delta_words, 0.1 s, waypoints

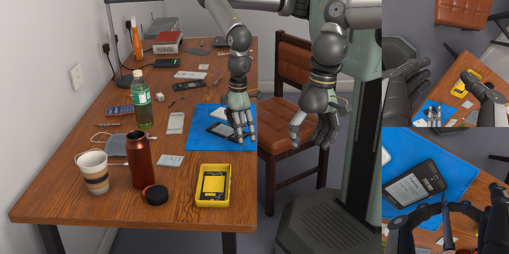R 93 711 1213, -9 100 -4, 40 0 -92, 5, tips 0 -13 129, 23 81 144, 0 10 131, -23 81 144. L 245 554 862, -16 98 -8, -90 -18 -40, 52, tips 0 36 145, 23 -34 146, 0 -34 146, -23 -34 146. Base. Camera 770, -4 49 87, 100 8 0

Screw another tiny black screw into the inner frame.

R left 2 down 1 away 1 cw 43 close 5t500521484i500501500m500467469r500501500 L right 0 ccw 1 close 1t500500500i500500500m500500500r500500500 B500500500
